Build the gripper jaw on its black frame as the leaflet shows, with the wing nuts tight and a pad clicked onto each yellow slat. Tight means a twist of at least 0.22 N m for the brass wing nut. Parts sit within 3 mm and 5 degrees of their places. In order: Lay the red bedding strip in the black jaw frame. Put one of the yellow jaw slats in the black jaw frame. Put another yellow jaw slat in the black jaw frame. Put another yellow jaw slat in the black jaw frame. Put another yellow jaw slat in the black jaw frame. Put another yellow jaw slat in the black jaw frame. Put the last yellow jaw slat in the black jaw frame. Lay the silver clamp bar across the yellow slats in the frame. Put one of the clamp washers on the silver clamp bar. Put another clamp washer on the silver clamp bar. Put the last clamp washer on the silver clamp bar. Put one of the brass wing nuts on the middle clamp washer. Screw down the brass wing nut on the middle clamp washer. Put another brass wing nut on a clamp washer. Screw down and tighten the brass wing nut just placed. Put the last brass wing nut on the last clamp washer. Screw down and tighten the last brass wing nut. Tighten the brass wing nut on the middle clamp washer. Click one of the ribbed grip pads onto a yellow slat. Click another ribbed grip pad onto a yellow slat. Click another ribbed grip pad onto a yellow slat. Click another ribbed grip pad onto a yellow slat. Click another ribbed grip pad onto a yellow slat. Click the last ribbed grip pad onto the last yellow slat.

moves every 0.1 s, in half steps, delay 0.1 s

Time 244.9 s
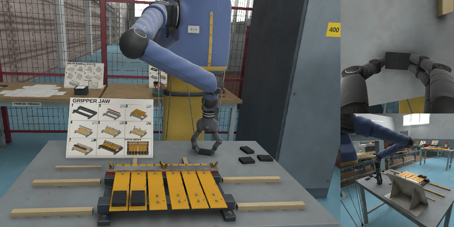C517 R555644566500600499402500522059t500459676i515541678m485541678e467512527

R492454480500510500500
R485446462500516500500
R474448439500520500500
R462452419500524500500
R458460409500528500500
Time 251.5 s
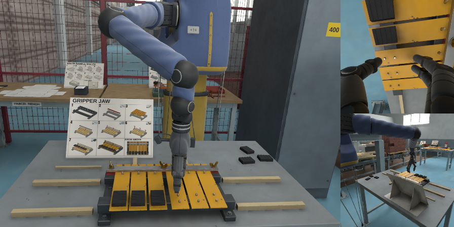C517 R517619452500600497510503599078t500449676i515550678m485550678e448492527

R593498566501528499500
R590500568501528499500
R587502571500528500500e540522495
R589502576500530500500e542522495
R586502576501530499500e550506490
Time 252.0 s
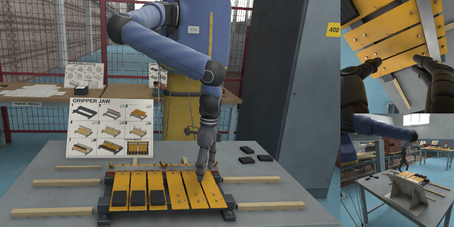C517 R542619469499600498537502593078t500449676i515550678m485550678e456498526

R584506577501528499500e554496489
R584504580501528499500
R579506583501528499500e550524496
R574508584500530500500e555504493
R574510584500530500500e561500493
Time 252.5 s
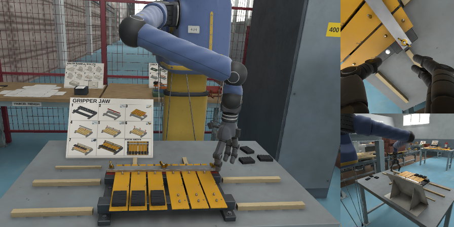C517 R564621490500600498561502579078t500449676i515550678m485550678e468500524

R574510587503528500500
R572512590503528500500e558512499
R567514591501528499500e562500498
R564514591500528500500
R562516594500530500500e557528506
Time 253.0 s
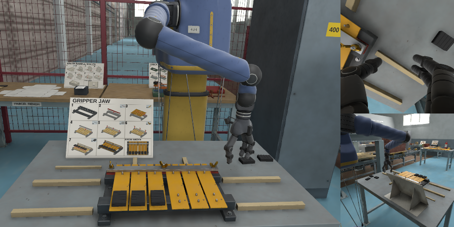C517 R584625513499600499580501560078t500449676i515550678m485550678e485500522

R560518595501530499500e564512505
R557522595501528499500e565512506
R555526592500528500500e559532512
R549532589500526500500e551548517
R538532570500522500500e539546517
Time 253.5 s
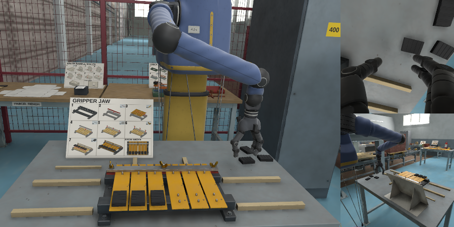C517 R599632537499600499593501536078t500449676i515550678m485550678e501506524

R525532548501516499500e525538514
R513520524501510499500e511524509
hold
R501498501500500500500
hold
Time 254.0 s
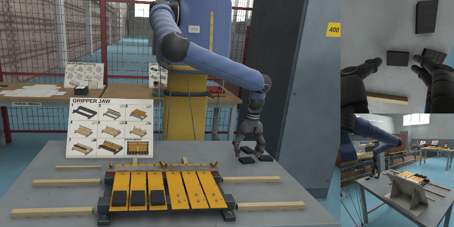C517 R605638548500600499597500523079t500449676i515550678m485550678e508513527

hold
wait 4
R500508500
R501518499
R503526500
R501526501t500504500i500496500m500496500
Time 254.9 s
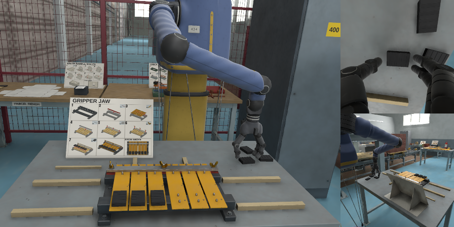C517 R605640547500600500597500524079t500449676i515550678m485550678e508515528

R500518503t500505500i500495500m500495500
Rt500505500i500495500m500495500
Rt500505500i500495500m500495500
R501498501t500505500i500495500m500495500
Rt500505500i500495500m500495500
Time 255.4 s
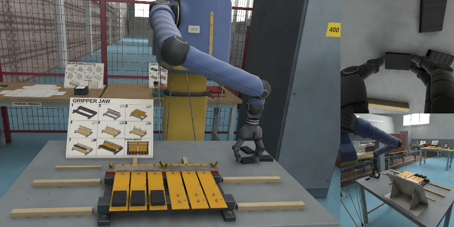C517 R605644547500600500597500524068t500454676i515545678m485545678e508517528

Rt500505499i500496499m500496499
Rt500517497i500487498m500487498
Rt500529492i500478495m500478495
Rt500532490i500475494m500475494
Rt500533489i500473493m500473493
R501494501t500532490
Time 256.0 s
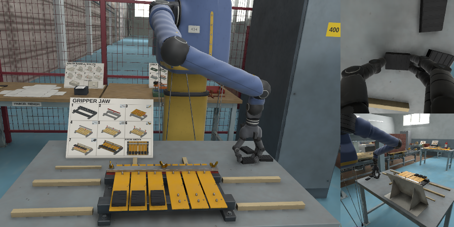C517 R605644547500600499597500524059t500460676i515541678m485541678e508517528

R500484500
R499470496500496500500
R492462474500488500500
R483458452500482500500
R472458429500476500500
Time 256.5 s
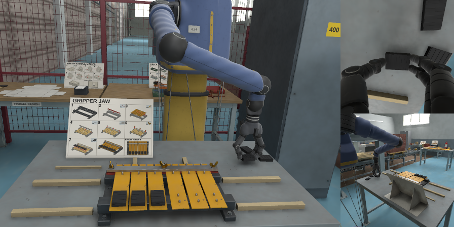C517 R604638543500600499596500529059t500460676i515541678m485541678e506514527

R462462413499470501500e462444481
R457466408499468501500
R455470406501468501500
R451474408501470501500
R448474408500470500500
